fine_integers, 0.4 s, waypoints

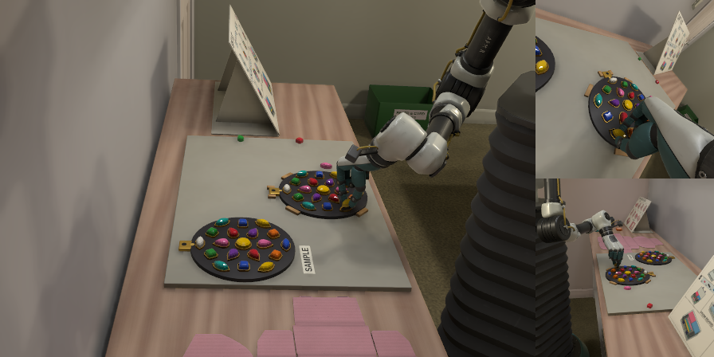R 160 -398 848, 0 0 -100, -41 -91 0, 3, tips 15 33 124, 16 58 126, 6 44 68, -9 41 61, -21 40 55. Base. Camera 1217 31 1510, -75 -45 -49, -55 83 6
15993,-39846,84781,-30687,6589,31,329,1509,3263,12428,1608,5771,12621,634,4414,6790,-948,4096,6060,-2124,4010,5488,0,0,0

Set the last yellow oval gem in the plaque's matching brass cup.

16054,-39925,84628,-30684,6588,24,0,1580,3794,12292,1682,5242,12475,629,4407,6771,-956,4112,6051,-2094,4009,5473,-56,-21,-2
